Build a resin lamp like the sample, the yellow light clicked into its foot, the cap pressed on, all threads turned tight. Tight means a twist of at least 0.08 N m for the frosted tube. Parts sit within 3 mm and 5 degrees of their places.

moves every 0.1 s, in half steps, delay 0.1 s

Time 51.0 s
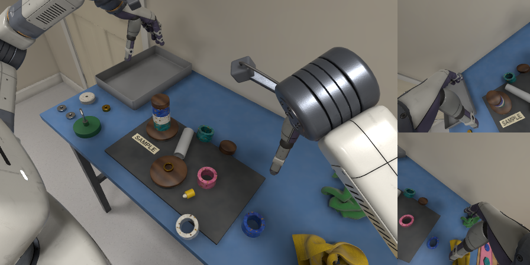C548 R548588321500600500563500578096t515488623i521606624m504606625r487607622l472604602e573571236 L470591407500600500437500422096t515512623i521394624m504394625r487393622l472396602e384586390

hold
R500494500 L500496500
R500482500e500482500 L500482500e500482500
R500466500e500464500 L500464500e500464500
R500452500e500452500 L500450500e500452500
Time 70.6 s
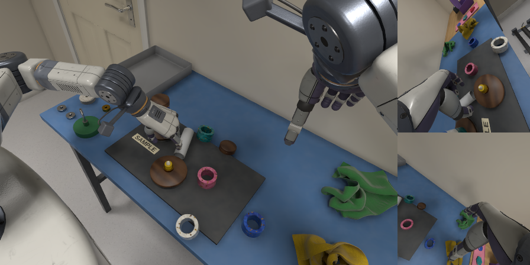C548 R548567321500600500563500578096t515488623i521606624m504606625r487607622l472604602e573551236 L487639366506597525404499528034t515486624i515416626m507456574r490460566l479461560e385604390

L544528556559494487500
L532542541546496490500
L519548523532498493500
L508544510518500495500
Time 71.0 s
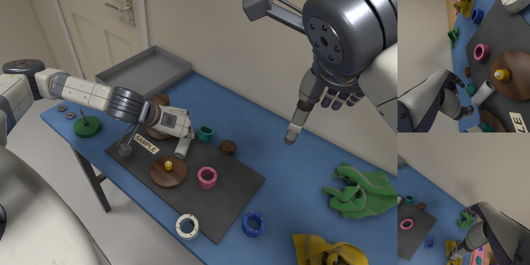C548 R548567321500600500563500578096t515488623i521606624m504606625r487607622l472604602e573551236 L495643378512579560403497524033t515486624i515420626m507456574r490460566l479461560e392610390

L502530504
L500516502502500500500
hold
hold
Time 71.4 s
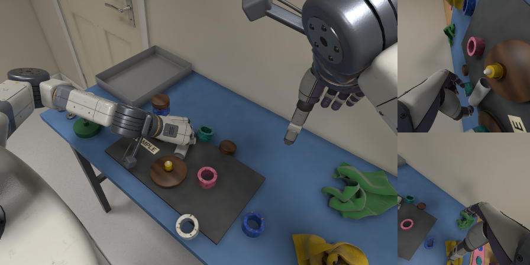C548 R548567321500600500563500578096t515488623i521606624m504606625r487607622l472604602e573551236 L496649380514574566403497523033t515486624i515420626m507456574r490460566l479461560e392615389

hold
L500520500500502496500
L502540500500504494500e484514491
L502550500500504496500e488518491
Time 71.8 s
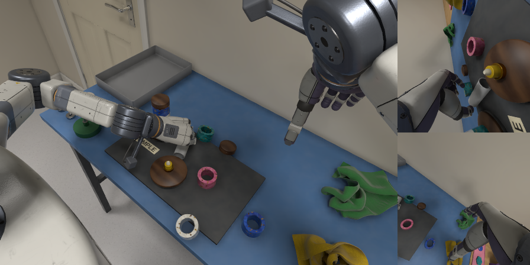C548 R548567321500600500563500578096t515488623i521606624m504606625r487607622l472604602e573551236 L497650379515574566403498524033t515486624i515420626m507456574r490460566l479461560e392616389

L502544500e494518492
L500534498e496516492
L500522498e498508496
hold
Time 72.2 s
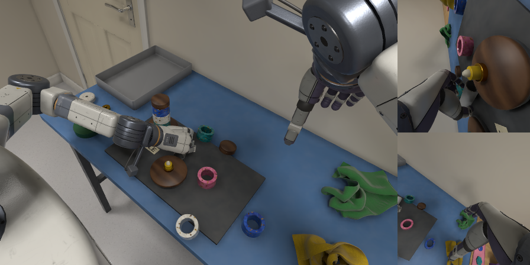C548 R548567321500600500563500578096t515488623i521606624m504606625r487607622l472604602e573551236 L497659380517573566403500525033t515486624i515420626m507456574r490460566l479461560e390619387

hold
hold
hold
Lt500496500i500505500
hold
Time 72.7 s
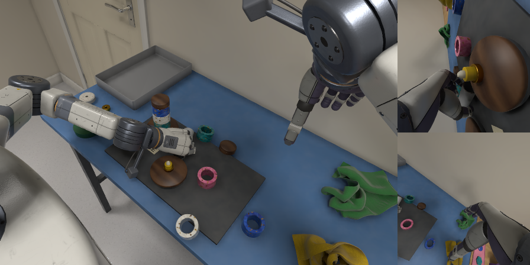C548 R548567321500600500563500578096t515488623i521606624m504606625r487607622l472604602e573551236 L497661379517573566403500525033t515486624i515420626m507456574r490460566l479461560e390619387

Li500505500
Lt500496500i500506500
Lt500496500i500506500
Lt500496500i500506500
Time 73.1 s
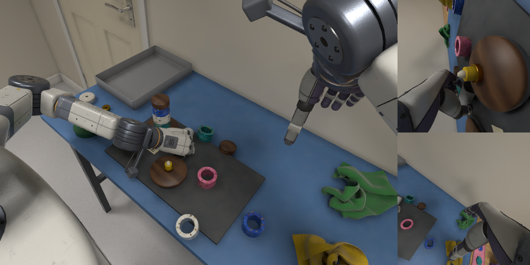C548 R548567321500600500563500578096t515488623i521606624m504606625r487607622l472604602e573551236 L497661379517573566403500525024t515481624i515428626m507456574r490460566l479461560e390619387

Lt500496500i500506500
Lt500499500i500502500
Lt500492498i501509497m500500499r500500499l500500499
Lt501483496i502517495m500500497r500500497l500500497
Lt502478494i503522493l501500497
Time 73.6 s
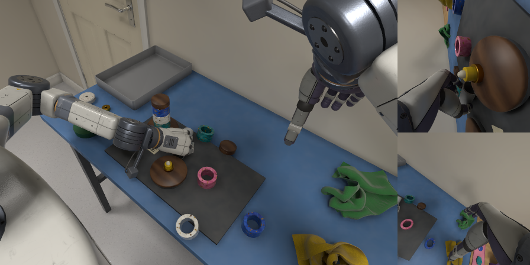C548 R548567321500600500563500578096t515488623i521606624m504606625r487607622l472604602e573551236 L497661379517573566403500525021t515479625i515431626m507456574r490460566l479461560e390619387

Li503520494m500500497r500500497
L500488500t502478495i503521494m500500497r500500497l501499497
L500466500t501482496i502518495m500500497
L500442500490502502500t500488498i501512497m500500497r500500497
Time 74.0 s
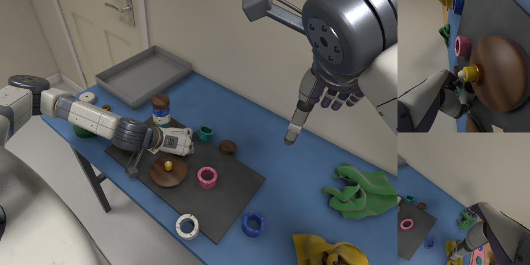C548 R548567321500600500563500578096t515488623i521606624m504606625r487607622l472604602e573551236 L497660379517573566403500525019t515478624i515432625m507456570r490460563l479461557e390619387

L498424498474506507500t500491498i501509498m500500497r500499497l500500498
L496422494459512512500t501489498i502510498m500500497l500500498
L493432488453514516500t501486497i502513497m500500497r500499498l500500498
L493446486449514518500t501484497i502515496r500499498l500499498
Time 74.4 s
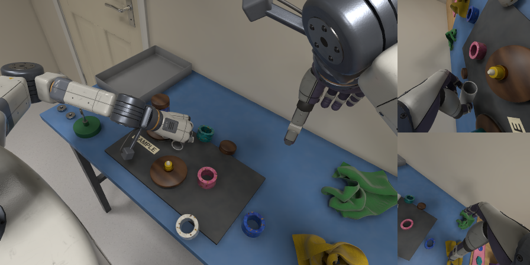C548 R548567321500600500563500578096t515488623i521606624m504606625r487607622l472604602e573551236 L496647378516583553404500529020t515479624i515432625m507456566r490460559l479460553e389609390

L493454484447514518500t501482496i502517495m500499498
L495462484449514520500t501480495i503519494r500499499
L495466484449514522500t501483496i503517495r499499499l500499499
L495470484451514522500t501480495i503519494
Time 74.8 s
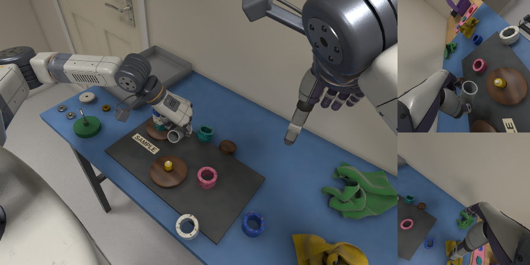C548 R548567321500600500563500578096t515488623i521606624m504606625r487607622l472604602e573551236 L495637374508598519408499539019t515478624i515432625m507455563r490459557l478459552e390601392

L495472484451514524500t501483496i502517495r499499499
L495472482451514526500t501480495i503519494r500499499
L495474480451514526500t501487497i502512497e546496506
L493474478453514528500t501485497i503515496e546500504
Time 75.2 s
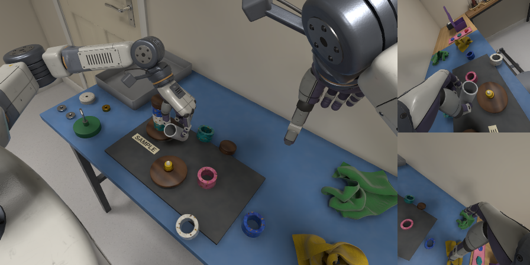C548 R548567321500600500563500578096t515488623i521606624m504606625r487607622l472604602e573551236 L493631369491598485413500548019t515478624i515432625m507455563r490458556l478458551e398601394

L491474476455514528500t501490498i502509498r500499500e548506502
L489482470457514530500t501489498i502510498e546512500
L490494464459514530500t501490498i501509498
L491510468465512527500
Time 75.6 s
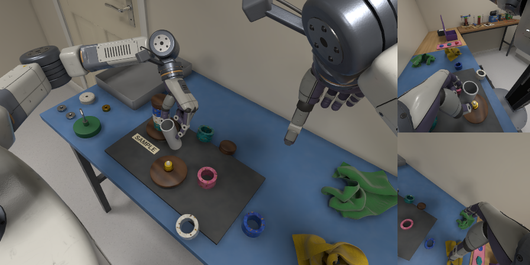C548 R548568321500600500563500578096t515488623i521606624m504606625r487607622l472604602e573551236 L490626363470585456418500557020t515478624i516432625m507455563r490457556l478458551e407602394

L495526482473508521500
L496532494483504513500
L498528498
L500518498
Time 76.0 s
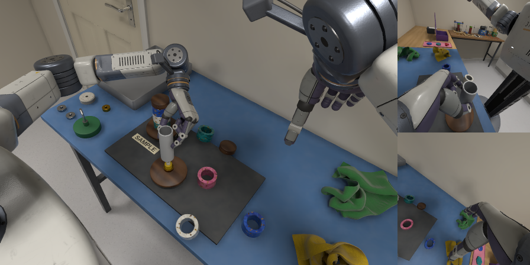C548 R548567321500600500563500578096t515488623i521606624m504606625r487607622l472604602e573551236 L488629358454569443422500562020t515478624i515432626m507455563r490457556l478458551e413607393

hold
L500502500
hold
hold
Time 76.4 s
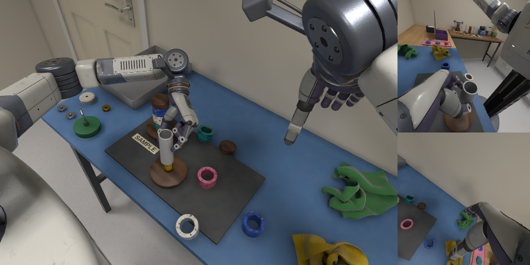C548 R548568321500600500563500578096t515488623i521606624m504606625r487607622l472604602e573551236 L488631358454568443422500562020t515478624i515432626m507455563r490457556l478458551e413608393

L502504500502502500500
L506510500
L506520498502500500500
L502526500
L498524500
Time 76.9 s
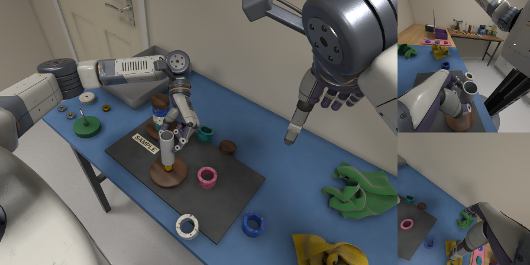C548 R548568321500600500563500578096t515488623i521606624m504606625r487607622l472604602e573551236 L489633358454569444422499563020t515478624i515432626m507455563r490457556l478458551e414609392

L498520500
L500514500
L502510500
hold
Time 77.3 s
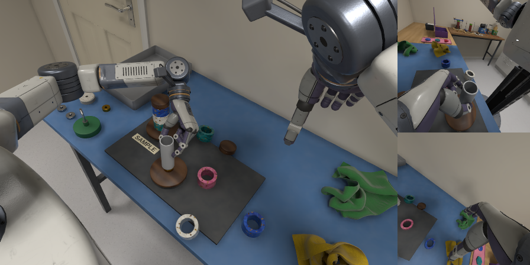C548 R548567321500600500563500578096t515488623i521606624m504606625r487607622l472604602e573551236 L489638358454569444422499563020t515478624i515432626m507455563r490457556l478458551e413611392

hold
hold
hold
L500502500
L500504500
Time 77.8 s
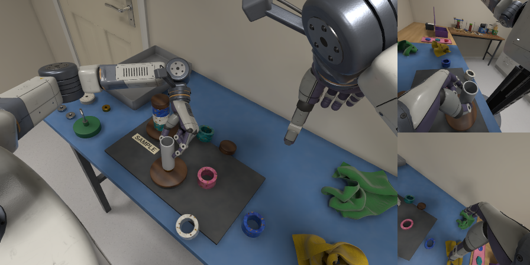C548 R548567321500600500563500578096t515488623i521606624m504606625r487607622l472604602e573551236 L489638358454569444422499563020t515478624i515432626m507455563r490457556l478458551e413611392

L498506498
L500508498
L500508500
L500506500
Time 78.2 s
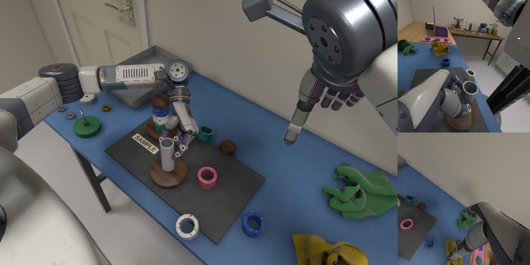C548 R548567321500600500563500578096t515488623i521606624m504606625r487607622l472604602e573551236 L489640358454569444422499563020t515478624i515432626m507455563r490457556l478458551e413612392

L500504500
L500504500
hold
hold
Lt502489498i501511497
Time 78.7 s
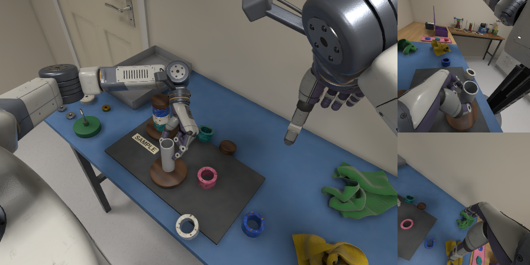C548 R548567321500600500563500578096t515488623i521606624m504606625r487607622l472604602e573551236 L489641358454569444422499563020t515478624i515432626m507455563r490457556l478458551e413612391

Lt502487498i501513497
Lt502485497i502515496
Ri499500500m500493500r500499500 Li502515496
Ri497500500m500467494r500480501l501492504
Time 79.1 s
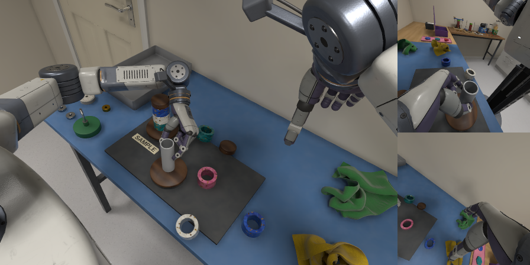C548 R548568321500600500563500578096t515488623i521606624m504606625r487607622l472604602e573551236 L489641358454569444422499563020t516478624i515432625m507455563r490457556l478458551e413612391

Ri495500500m501444473r501448487l503463506
Ri495500500m502448456r502437457l507439486
Rm501471460r502457447l506445457
Rr502485460l505473453
